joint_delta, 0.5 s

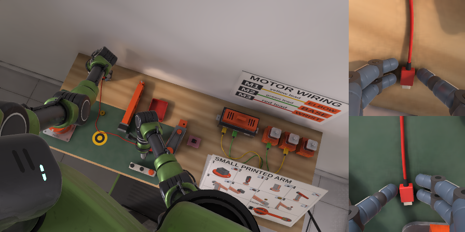R joints -49 7 60 24 -99 39, 265 50 17, 1 -3 -100, 99 13 0, 24, tips 0 -21 145, 12 20 146, -12 20 147. L joints 15 18 43 -44 -68 -67, 491 409 17, 4 2 -100, -31 95 0, 25, tips 0 22 146, 12 -20 146, -12 -21 146. Torso joints 817. Base. Camera 117 -157 1285, 25 12 -96, 41 -91 -1

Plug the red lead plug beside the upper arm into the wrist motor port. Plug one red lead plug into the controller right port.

R500503492499504499478t500506501i500494501m500490500 L500502494499502502483t500492499i500509500m500508500 T499 B500500500
